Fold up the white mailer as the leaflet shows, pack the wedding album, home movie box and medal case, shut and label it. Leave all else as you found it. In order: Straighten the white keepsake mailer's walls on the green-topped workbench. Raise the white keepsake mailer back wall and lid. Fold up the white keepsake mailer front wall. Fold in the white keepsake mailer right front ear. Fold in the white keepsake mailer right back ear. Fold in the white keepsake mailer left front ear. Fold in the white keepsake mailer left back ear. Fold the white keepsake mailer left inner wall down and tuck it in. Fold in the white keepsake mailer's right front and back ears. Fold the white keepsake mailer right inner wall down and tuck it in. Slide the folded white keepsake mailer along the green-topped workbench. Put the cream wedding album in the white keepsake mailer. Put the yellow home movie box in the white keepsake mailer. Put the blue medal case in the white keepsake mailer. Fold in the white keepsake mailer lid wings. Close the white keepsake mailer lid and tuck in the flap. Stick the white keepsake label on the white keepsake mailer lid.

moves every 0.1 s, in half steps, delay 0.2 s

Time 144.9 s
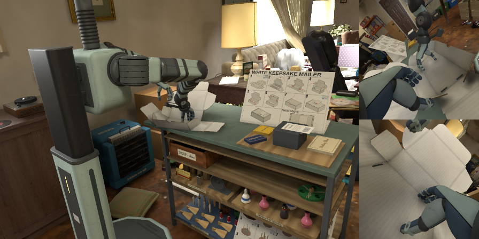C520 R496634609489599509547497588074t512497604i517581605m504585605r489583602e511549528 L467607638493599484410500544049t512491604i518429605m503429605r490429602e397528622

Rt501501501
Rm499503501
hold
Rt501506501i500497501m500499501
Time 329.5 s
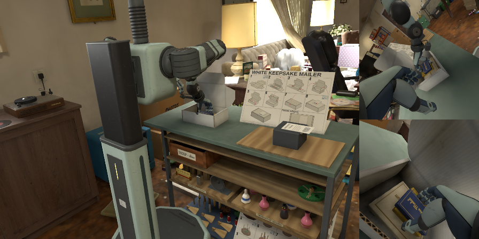C520 R523627618502600502565498576067t513499605i518580605m503578605r490579603e536533562 L484599642508600496412509547064t512499605i517422605m503422605r489422602e399523638

Ri500499500m500501500
Rm500499500
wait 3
R500492497
R500480497
R500470497
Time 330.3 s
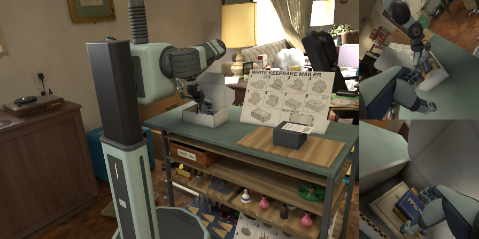C520 R523627618502600502565498576072t513497605i518582605m503582605r490582603e536533562 L484599642508600496412509547064t512499605i517422605m503422605r489422602e399523638

R500466497
R499460496
R497450494
R493444490e506470492
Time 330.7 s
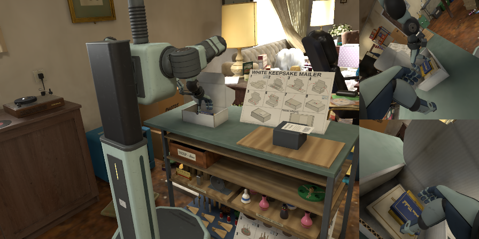C520 R523621618502600502565498576072t513497605i518582605m503582605r490582603e537529561 L484599642508600496412509547064t512499605i517422605m503422605r489422602e399523638

R487446482
R490458482
R496478490
R499494496
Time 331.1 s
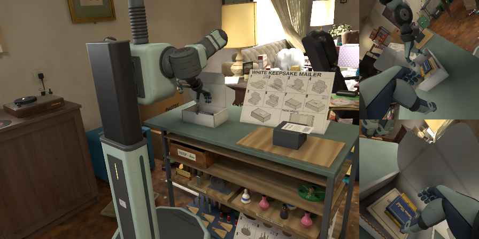C520 R521611616501600502565497576072t513497605i518582605m503582605r490582603e538522560 L484599642508600496412509547064t512499605i517422605m503422605r489422602e399523638

hold
hold
B496500500
B484501500
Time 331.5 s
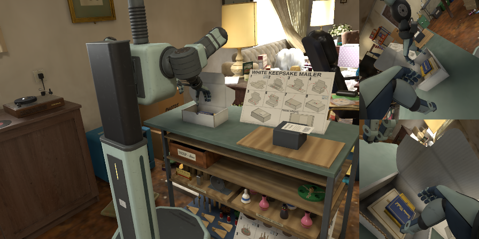C520 R521609615502600502565497576072t513497605i518582605m503582605r490582603e538520559 L484599642508600496412509547064t512499605i517422605m503422605r489422602e399523638

B470501500
B465501500
B472501500
hold
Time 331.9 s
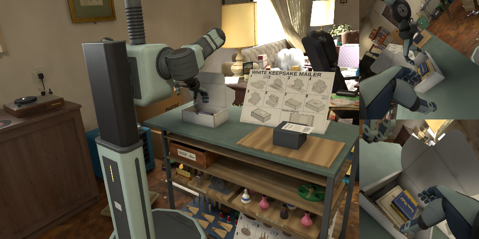C520 R515609610501600502565498576072t513497605i518582605m503582605r490582603e534520555 L478599637507600495412509547064t512499605i517422605m503422605r489422602e394523634

hold
hold
hold
hold
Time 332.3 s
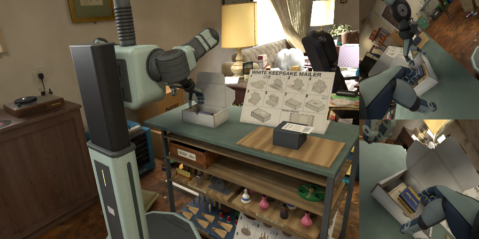C520 R511609606502600502565497576072t513497605i518582605m503582605r490582603e529520549 L474599633508600496412509547064t512499605i517422605m503422605r489422602e390523629

hold
hold
hold
hold
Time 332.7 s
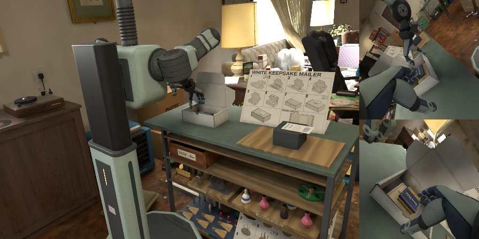C520 R511608605502600502565497576072t513497605i518582605m503582605r490582603e529520550 L474598632508600496412509547064t512499605i517422605m503422605r489422602e390523629

hold
R512488495503486497500t500501500i500497500m500498500r500500499 L537472502508508488500
R523476495506470492500t500504500i500496500m500496500r500497499 L575448511515516478500
R531474496508464490500t500501500i500498500m501500500 L594440514520520474500
